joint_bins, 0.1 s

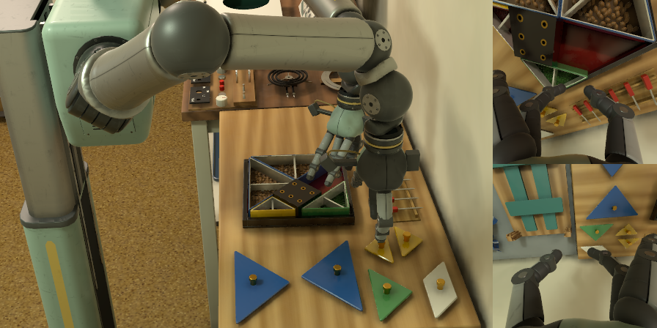R joints -34 134 29 103 -67 31 43, 513 -387 254, 0 0 -100, 0 100 0, 40, tips 0 -30 145, 23 100 131, 0 28 146, -23 100 131. L joints 100 16 -111 92 -66 15 38, 514 20 91, -9 -12 -99, 62 77 -15, 28, tips 0 24 145, 23 -100 131, 0 -22 147, -23 -103 129. Torso joints 772. Camera 306 -1386 1036, 0 84 -55, 100 -3 -4

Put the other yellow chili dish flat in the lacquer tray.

128 128 128 128 128 128 128 81 128 128 128 128 128 128 128 128 128 128 128 128 128 135 127 123 126 127 131 58 128 128 128 128 128 128 128 128 128 128 128 128 128
